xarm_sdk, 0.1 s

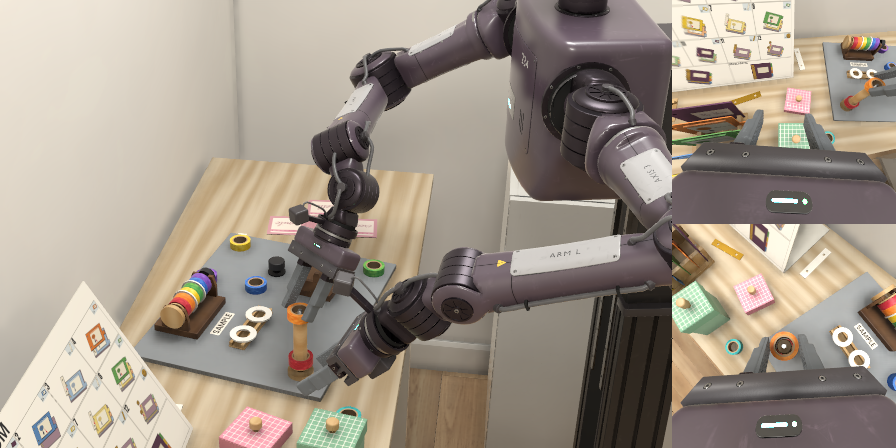R 481 86 143, 43 33 -84, 61 -79 0, 40. L 464 338 207, 64 -30 -71, -44 -90 -1, 58. Base. Camera 518 1576 1171, -5 -86 -50, -100 6 1
right.set_servo_cartesian([480.9, 86.1, 143.0, 179.9, -32.9, 37.7])
right.set_gripper_position(313)
left.set_servo_cartesian([463.5, 337.9, 207.3, -179.6, -44.8, -26.2])
left.set_gripper_position(449)
base.move(0.0, 0.0, 0.0)

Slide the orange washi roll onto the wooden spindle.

right.set_servo_cartesian([480.1, 86.2, 108.2, 179.9, -32.9, 37.7])
right.set_gripper_position(297)
left.set_servo_cartesian([463.6, 337.9, 207.3, -179.6, -44.8, -26.2])
